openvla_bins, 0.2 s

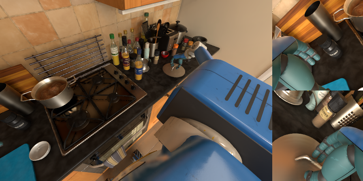R 320 -200 872, -1 64 77, -63 -60 49, 30, tips 15 24 124, 21 70 125, 4 69 125. L -512 165 378, -1 64 77, 83 43 -35, 72, tips 15 -3 125, 21 -91 125, 4 -90 125. Base. Camera 589, 0 -64 -77

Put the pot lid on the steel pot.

128 130 130 128 128 128 64 128 130 128 128 127 128 128 125 128 128 128 128 128 128 128 192 128 128 128 128 128 128 128 128 128 128 128 128
